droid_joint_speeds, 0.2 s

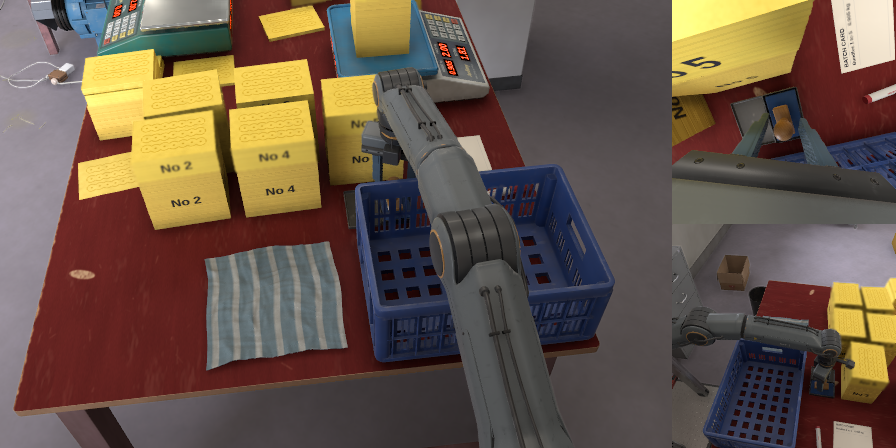R joints -5 57 45 0 74 28, 898 67 55, 7 0 -100, -39 -92 -3, 56. Torso joints 475. Camera -119 242 1082, 67 -3 -74, -10 -99 -5

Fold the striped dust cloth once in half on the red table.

[-0.01, -0.02, 0.00, 0.00, 0.02, 0.01, 0.57, 0.000]
